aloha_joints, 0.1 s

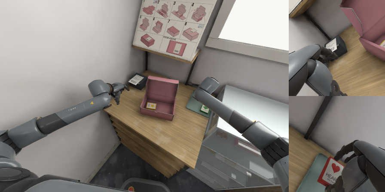R joints 40 47 -48 82 17 -66 76, 713 -315 835, 14 -7 -99, 86 -48 16, 42, tips 16 7 124, 27 85 125, 6 45 64, -13 42 57. L joints 19 63 -38 117 30 -49 43, 588 218 863, 17 -5 -98, -95 27 -18, 71, tips 17 13 122, 29 -105 124, 6 -44 74, -13 -40 67. Torso joints 621. Base. Camera 129 11 1376, 68 9 -73, 13 -99 0
[0.333, 1.096, -0.655, 2.051, 0.527, -0.849, 0.748, 0.74, 0.017, 0.013, 0.122, 0.029, -0.105, 0.124, 0.006, -0.044, 0.074, -0.013, -0.040, 0.067, 0.691, 0.820, -0.837, 1.424, 0.289, -1.145, 1.326, 0.43, 0.016, 0.007, 0.124, 0.027, 0.085, 0.125, 0.006, 0.045, 0.064, -0.013, 0.042, 0.057, 0.621, 0.000, 0.000, 0.000]

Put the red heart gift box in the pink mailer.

[0.332, 1.096, -0.655, 2.051, 0.525, -0.849, 0.749, 0.73, 0.016, 0.013, 0.122, 0.028, -0.105, 0.123, 0.006, -0.044, 0.074, -0.013, -0.040, 0.067, 0.574, 0.947, -0.819, 1.702, 0.287, -1.128, 1.287, 0.28, 0.018, 0.018, 0.123, 0.026, 0.075, 0.125, 0.006, 0.045, 0.064, -0.013, 0.041, 0.057, 0.621, 0.000, 0.000, 0.000]
